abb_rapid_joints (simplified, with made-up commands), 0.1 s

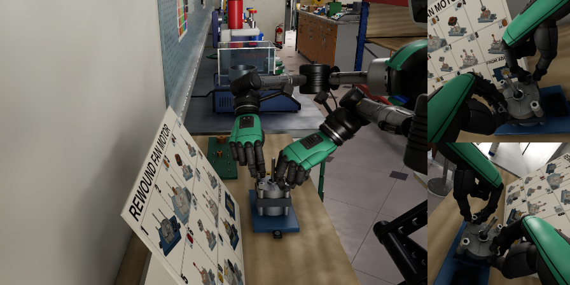R joints 87 42 -74 94 111 -65 -30, 494 -32 952, -15 13 -98, 18 98 10, 2, tips 14 39 124, 24 55 125, 6 56 125, -10 41 63, -21 40 57. L joints 116 33 -103 132 56 -92 125, 432 30 951, 16 -14 -98, -93 -35 -10, 3, tips 16 -39 124, 24 -58 126, 7 -56 125, -10 -41 63, -21 -39 57. Torso joints 211. Base. Camera 574 762 1363, 3 -92 -39, -100 -2 -3
T_ROB_R: MoveAbsJ [87.1,41.8,-73.5,94.4,110.9,-65.5,-30.4], v10, fine, tool0;
T_ROB_R: g_MoveTo 1.6;
T_ROB_R: Set_thumb [14.1,39.0,123.6];
T_ROB_R: Set_index [24.1,55.3,125.2];
T_ROB_R: Set_middle [5.8,56.1,124.9];
T_ROB_R: Set_ring [-9.6,40.7,63.2];
T_ROB_R: Set_little [-21.2,39.6,56.5];
T_ROB_L: MoveAbsJ [115.8,33.3,-103.1,132.3,55.7,-91.5,124.6], v10, fine, tool0;
T_ROB_L: g_MoveTo 3.3;
T_ROB_L: Set_thumb [15.6,-38.6,124.3];
T_ROB_L: Set_index [23.6,-57.8,125.6];
T_ROB_L: Set_middle [7.0,-56.0,125.2];
T_ROB_L: Set_ring [-9.9,-40.6,62.9];
T_ROB_L: Set_little [-20.9,-38.7,57.4];
Set_torso [211.0];
Set_base [0.0,0.0,0.0];

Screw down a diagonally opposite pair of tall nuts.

T_ROB_R: MoveAbsJ [92.0,46.7,-79.1,105.6,94.8,-57.3,5.2], v500, fine, tool0;
T_ROB_R: g_MoveTo 0.0;
T_ROB_R: Set_thumb [18.5,62.4,113.1];
T_ROB_R: Set_index [21.1,43.1,120.1];
T_ROB_R: Set_middle [5.3,44.0,119.4];
T_ROB_R: Set_ring [-9.6,40.7,61.2];
T_ROB_R: Set_little [-20.7,40.1,54.6];
T_ROB_L: MoveAbsJ [118.2,43.3,-107.3,137.5,47.1,-73.3,102.3], v400, fine, tool0;
T_ROB_L: g_MoveTo 0.0;
T_ROB_L: Set_thumb [19.0,-67.5,110.7];
T_ROB_L: Set_index [20.6,-42.6,119.7];
T_ROB_L: Set_middle [5.6,-42.0,118.5];
T_ROB_L: Set_ring [-10.0,-40.6,60.6];
T_ROB_L: Set_little [-20.4,-39.3,54.7];
Set_torso [209.7];
Set_base [-0.1,0.0,0.0];
